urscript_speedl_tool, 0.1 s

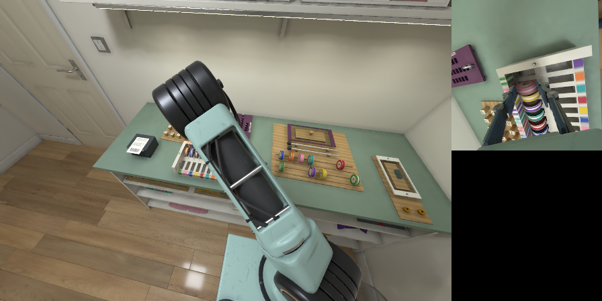R -43 688 528, 6 95 30, -18 31 -93, 52. Base. Camera 1563, 0 78 63, 100 0 0

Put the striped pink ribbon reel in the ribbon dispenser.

speedl(in_tool([-0.002, 0.005, 0.026, 0.00, 0.00, 0.00]), a=5)
rq_move(177)
set_base([0.000, 0.000, 0.00])
